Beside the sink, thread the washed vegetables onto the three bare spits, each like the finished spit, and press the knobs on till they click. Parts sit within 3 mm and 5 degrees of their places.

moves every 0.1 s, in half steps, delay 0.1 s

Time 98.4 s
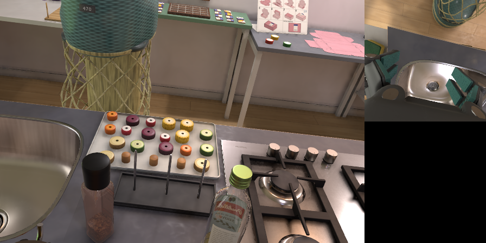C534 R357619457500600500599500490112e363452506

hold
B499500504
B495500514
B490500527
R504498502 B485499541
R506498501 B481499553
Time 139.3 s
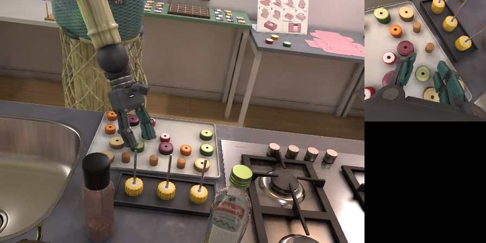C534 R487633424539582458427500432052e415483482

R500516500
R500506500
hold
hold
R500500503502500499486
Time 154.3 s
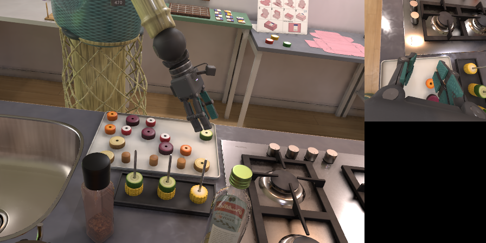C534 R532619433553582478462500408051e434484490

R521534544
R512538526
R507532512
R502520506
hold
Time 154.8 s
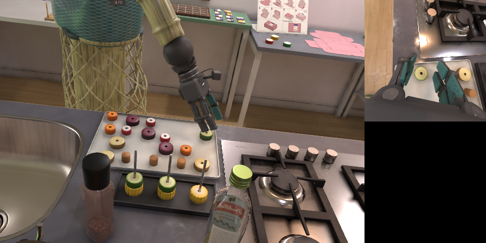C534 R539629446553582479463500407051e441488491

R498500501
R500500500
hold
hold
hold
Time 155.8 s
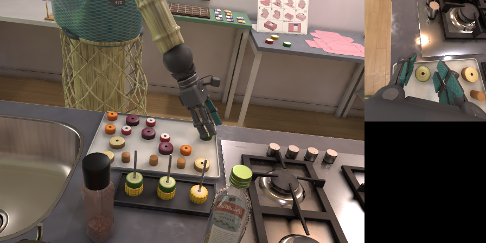C534 R539633447553582479463500407051e441492489

R500516500
R500508500499500498500
hold
hold
R500498503500500500488
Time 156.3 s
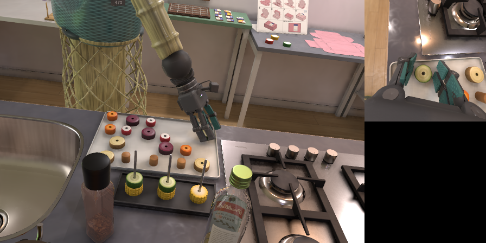C534 R539638446553582479463500407051e441496486

hold
R500500500
hold
hold
hold
R497488490
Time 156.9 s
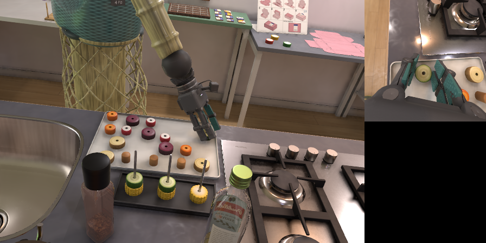C534 R539637447553582479463500407040e441495486

R493474475
R486460445500508500500
R480452420500514500500
R476448408500518500500
R473446405500522500500
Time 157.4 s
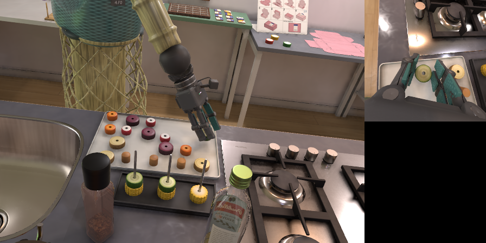C534 R536630435552582476458500409040e439492488

R473446405500524500500e510480520
R474444407498524501500e516482521
R476442408498524501500e521486524
R477442410498522501500e527492525
R479446416498520501500e527498519
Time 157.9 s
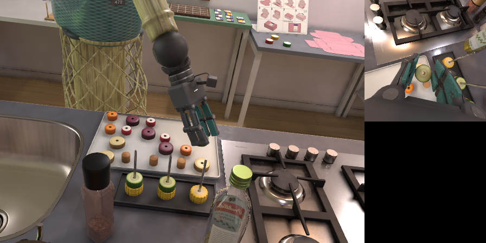C534 R529614409546582466440501420040e441487492

R482450423500518500500
R486460438500514500500
R490470450498510501500
R495480466498508501500
R496488481
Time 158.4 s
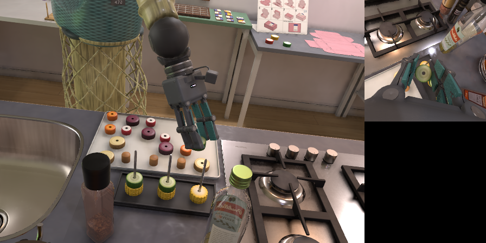C534 R525602390540582460429501430040e446487495

R497494492
hold
hold
hold
R514500489
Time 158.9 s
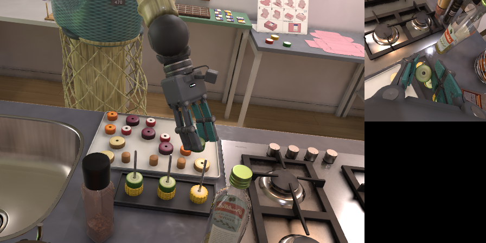C534 R524601387539582459428500431040e447488495

R528500477
R529506473500502500500
R523510478
R513508488
R505508496
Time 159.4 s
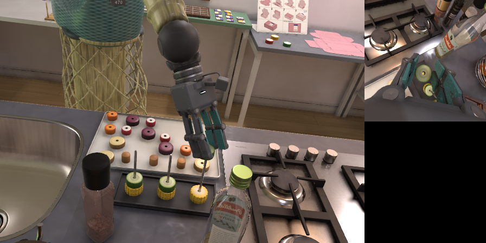C534 R530602382539582459427500432040e452495494

R500512500
R501520502
R501536502
R500552500
R500576500
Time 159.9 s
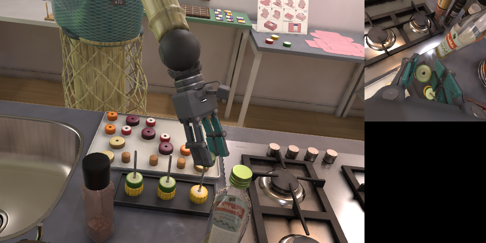C534 R530607382539582458427500432040e453499492

R500588500
R500582503
R500558503
R500532503
R498516501499500498511
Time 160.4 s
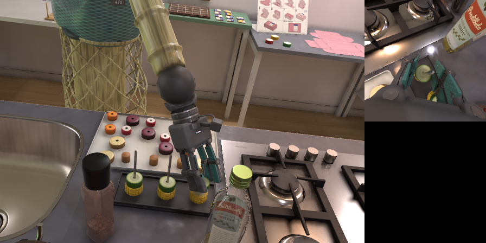C534 R530626381539582459427500432040e454511487

hold
hold
hold
R501500502
hold
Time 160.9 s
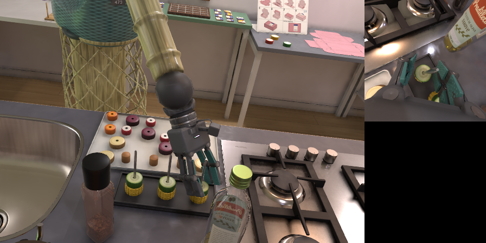C534 R530630382540582458427500432051e454512486

hold
R500498500
hold
R498496501
R495488506
R491476514
R485470529
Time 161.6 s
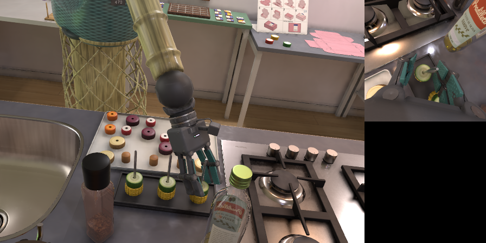C534 R530629382540582458427501432051e453511486

R478478547
R474506565
R472530576501500502503
R470526586
R468502590
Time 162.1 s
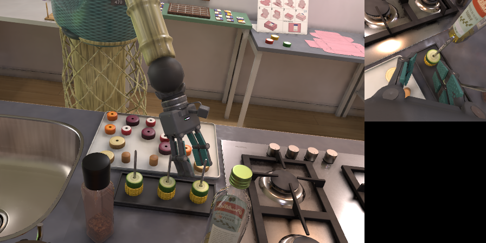C534 R524627394540582458427500432051e449498490

R462482589
R457474583
R456480571
R458490557
R470508540e473484498
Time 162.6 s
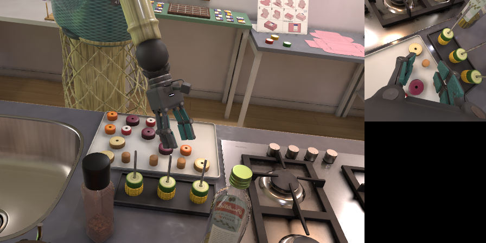C534 R513625419539582458427500432054e439483494

R480524523e486504488
R491528512e495512486
R498518504e500512490
R500508500e502506496
Re502502499
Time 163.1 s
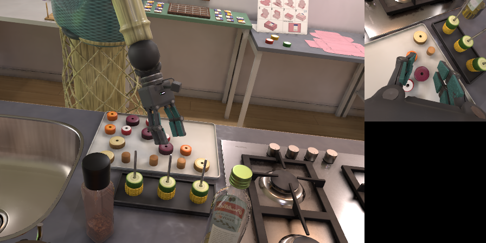C534 R508629425539582458427500432054e435482492

hold
hold
R500510500
R500518503
R501528502
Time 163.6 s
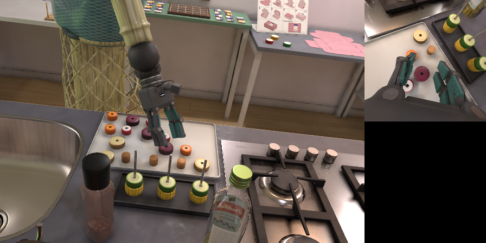C534 R508631425539582458427500432054e435483491

R500530500e501524484
R500526500e500520487
R500516500e500514490
R500506500e501506494
Re499502498
